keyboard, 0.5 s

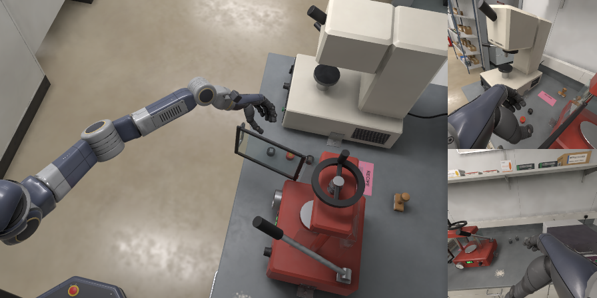R -218 919 21, 43 73 53, 84 -11 -53, 96, tips 15 -12 123, 21 106 124, 4 106 125, -13 107 122, -28 104 102. L 150 1134 673, 52 71 -48, -68 0 -73, 40, tips 15 -20 125, 21 -74 125, 4 -74 126, -12 -75 122, -27 -77 110. Camera 2260, 2 89 46, 100 -2 0

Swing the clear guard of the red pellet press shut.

L> a1 r1 s1 x1
